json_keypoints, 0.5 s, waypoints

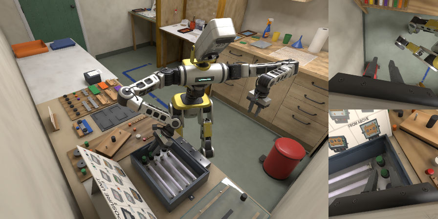R 398 -358 70, 22 -63 -74, -95 -32 0, 30. L 323 231 203, 0 -1 -100, -93 -37 0, 32. Base. Camera 1036 -410 888, -76 14 -64, 17 99 1
{"right": {"points": [371.5, -281.9, 159.2, 421.4, -349.5, 69.9, 373.7, -365.8, 69.8]}, "left": {"points": [323.2, 232.0, 322.6, 298.9, 221.7, 202.6, 347.7, 241.0, 202.6]}, "base": [0.0, 0.0, 0.000]}

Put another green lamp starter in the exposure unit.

{"right": {"points": [330.9, -454.8, 273.9, 404.9, -482.7, 179.5, 368.8, -524.7, 179.9]}, "left": {"points": [322.8, 231.9, 322.4, 298.5, 221.6, 202.4, 347.4, 240.9, 202.3]}}
